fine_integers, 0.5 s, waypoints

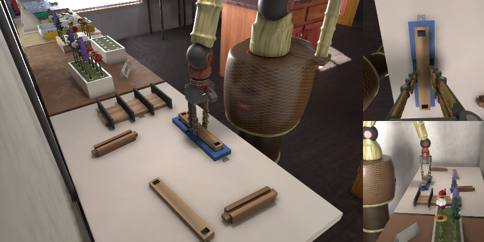R 444 -47 51, -2 -2 -100, 96 -29 -1, 35. Base. Camera 1081 458 628, -60 -57 -56, -66 75 -4
44431,-4708,5082,25200,18599,-446,3499,0,0,0

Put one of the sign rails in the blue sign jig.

44444,-4725,4592,25199,18597,-443,17,5,2,1
